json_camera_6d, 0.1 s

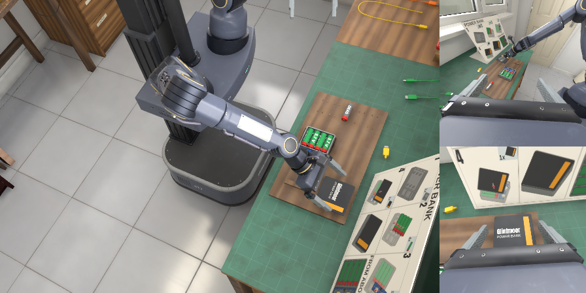R 334 127 1289, 73 58 36, -45 81 -38, 110. L 274 -390 1305, -4 100 -8, -99 -3 14, 110. Base. Camera 1270, -15 -49 -86
{"right": {"position": [0.334, 0.127, 1.289], "rotation": [0.514, -0.113, -0.850, -0.454, 0.805, -0.382], "gripper": 0.110}, "left": {"position": [0.274, -0.390, 1.305], "rotation": [-0.141, -0.083, -0.987, -0.989, -0.028, 0.143], "gripper": 0.110}, "base": [0.000, 0.000, 0.000]}

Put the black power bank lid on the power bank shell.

{"right": {"position": [0.337, 0.134, 1.299], "rotation": [0.515, -0.120, -0.849, -0.454, 0.802, -0.388], "gripper": 0.110}, "left": {"position": [0.274, -0.390, 1.305], "rotation": [-0.141, -0.084, -0.986, -0.989, -0.028, 0.144], "gripper": 0.110}, "base": [0.000, 0.000, 0.000]}
